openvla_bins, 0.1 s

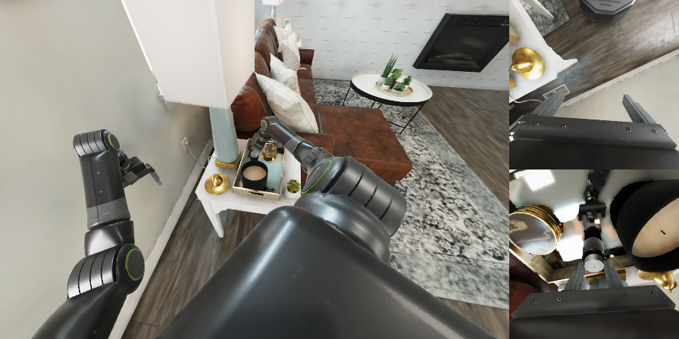R 1 -91 912, -32 52 79, -37 71 -61, 36. L -379 78 568, 0 65 76, -66 57 -49, 110. Camera 1354, 0 -65 -76

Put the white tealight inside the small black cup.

128 130 130 128 128 128 79 128 128 128 128 128 128 255
